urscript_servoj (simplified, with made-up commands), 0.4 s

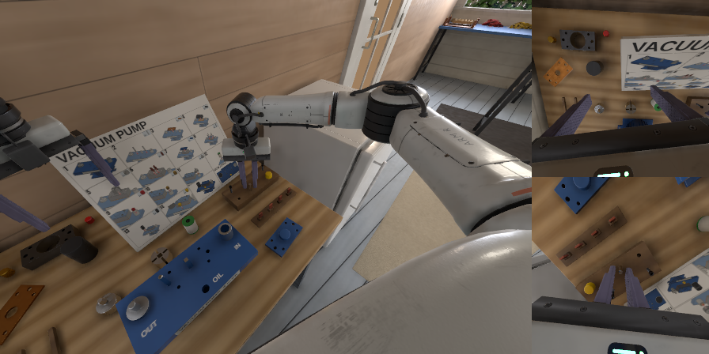R joints 87 27 -97 73 -90 81 -112, 553 -167 838, 0 0 -100, 37 93 0, 22. L joints 107 36 -103 79 -76 89 -106, 540 221 978, 0 0 -100, 53 -85 0, 128. Torso joints 340. Base. Camera 143 -34 1310, 63 -29 -72, -42 -91 0
right: servoj([1.5145, 0.4787, -1.7006, 1.2813, -1.5759, 1.4083, -1.9512])
right: rq_move(211)
left: servoj([1.8640, 0.6265, -1.8046, 1.3854, -1.3266, 1.5554, -1.8564])
left: rq_move(0)
set_torso([0.340])
set_base([0.000, 0.000, 0.0000])

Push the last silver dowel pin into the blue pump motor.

right: servoj([1.5069, 0.4768, -1.7032, 1.2777, -1.5805, 1.4004, -1.9517])
right: rq_move(255)
